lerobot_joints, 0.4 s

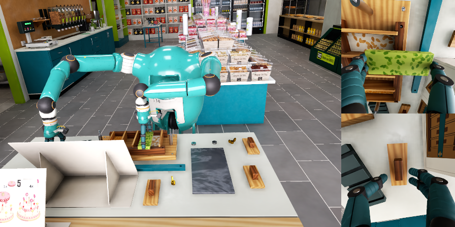R joints 100 70 -110 70 114 -64 12, 552 -427 79, 2 -1 -100, 100 1 2, 46, tips 0 -32 145, 12 31 147, -12 31 147. L joints 95 30 -74 94 -94 88 93, 429 -28 111, 0 -1 -100, 99 17 0, 126, tips 0 78 144, 12 -72 147, -12 -72 147. Torso joints 467. Base. Camera 1425 349 696, -89 -22 -40, -22 97 -5
{"right_j1.pos": 99.7, "right_j2.pos": 70.0, "right_j3.pos": -110.3, "right_j4.pos": 69.6, "right_j5.pos": 113.6, "right_j6.pos": -63.6, "right_j7.pos": 12.1, "right_grip.pos": 36, "right_thumb_x.pos": 0.0, "right_thumb_y.pos": -32.0, "right_thumb_z.pos": 145.4, "right_index_x.pos": 11.5, "right_index_y.pos": 30.7, "right_index_z.pos": 146.9, "right_middle_x.pos": -11.5, "right_middle_y.pos": 31.0, "right_middle_z.pos": 146.6, "left_j1.pos": 95.1, "left_j2.pos": 29.7, "left_j3.pos": -74.3, "left_j4.pos": 93.6, "left_j5.pos": -93.5, "left_j6.pos": 87.6, "left_j7.pos": 93.0, "left_grip.pos": 100, "left_thumb_x.pos": 0.0, "left_thumb_y.pos": 77.9, "left_thumb_z.pos": 144.2, "left_index_x.pos": 11.5, "left_index_y.pos": -71.9, "left_index_z.pos": 147.1, "left_middle_x.pos": -11.5, "left_middle_y.pos": -71.7, "left_middle_z.pos": 147.0, "t1.pos": 467.3, "forward.pos": 0.0, "left.pos": 0.0, "turn_left.pos": 0.0}

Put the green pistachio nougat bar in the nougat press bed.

{"right_j1.pos": 99.7, "right_j2.pos": 70.0, "right_j3.pos": -110.3, "right_j4.pos": 69.6, "right_j5.pos": 113.6, "right_j6.pos": -63.6, "right_j7.pos": 12.1, "right_grip.pos": 37, "right_thumb_x.pos": 0.0, "right_thumb_y.pos": -32.6, "right_thumb_z.pos": 145.3, "right_index_x.pos": 11.5, "right_index_y.pos": 30.9, "right_index_z.pos": 146.8, "right_middle_x.pos": -11.5, "right_middle_y.pos": 30.8, "right_middle_z.pos": 146.5, "left_j1.pos": 98.6, "left_j2.pos": 16.7, "left_j3.pos": -74.7, "left_j4.pos": 88.3, "left_j5.pos": -93.9, "left_j6.pos": 87.9, "left_j7.pos": 101.1, "left_grip.pos": 94, "left_thumb_x.pos": 0.0, "left_thumb_y.pos": 34.7, "left_thumb_z.pos": 152.3, "left_index_x.pos": 11.5, "left_index_y.pos": -41.2, "left_index_z.pos": 153.4, "left_middle_x.pos": -11.5, "left_middle_y.pos": -36.0, "left_middle_z.pos": 152.9, "t1.pos": 467.4, "forward.pos": 0.2, "left.pos": 0.0, "turn_left.pos": 0.0}
